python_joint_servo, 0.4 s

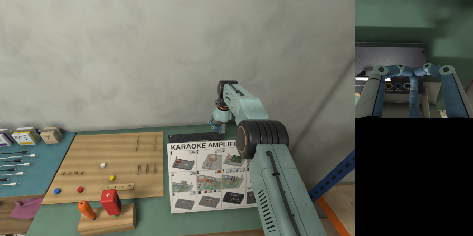R joints 2 66 33 0 75 113, 693 -20 119, -1 0 -100, -41 -91 0, 3, tips 0 -10 132, 9 5 132, -8 5 132. Torso joints 301. Base. Camera 56 207 762, 75 -1 -66, -2 -100 0
arm.servo_j([0.027, 1.155, 0.584, 0.003, 1.306, 1.969])
arm.gripper.move(0.003)
arm.move_thumb(0.000, -0.010, 0.132)
arm.move_index(0.009, 0.005, 0.132)
arm.move_middle(-0.008, 0.005, 0.132)
torso.move(0.301)
base.move(0.000, 0.000, 0.000)

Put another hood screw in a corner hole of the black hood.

arm.servo_j([0.025, 1.156, 0.582, 0.001, 1.307, 1.972])
arm.gripper.move(0.000)
arm.move_thumb(0.000, -0.009, 0.131)
arm.move_index(0.007, 0.004, 0.131)
arm.move_middle(-0.007, 0.003, 0.131)
base.move(0.000, -0.023, -0.002)
